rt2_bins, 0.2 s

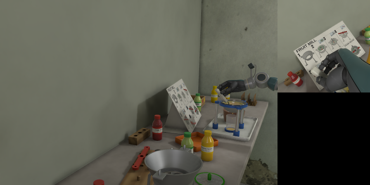R 658 -3 238, -6 89 -45, 99 9 6, 14, tips 17 32 124, 23 62 125, 4 59 124, -11 42 109, -25 52 107. Base. Camera -640 843 540, 94 -27 -20, -28 -96 -1

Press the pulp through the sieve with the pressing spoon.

0 129 126 128 128 128 128 255 128 128 128 128 128 128 128 128 128 129 125 127 128 128 128 128 128 128
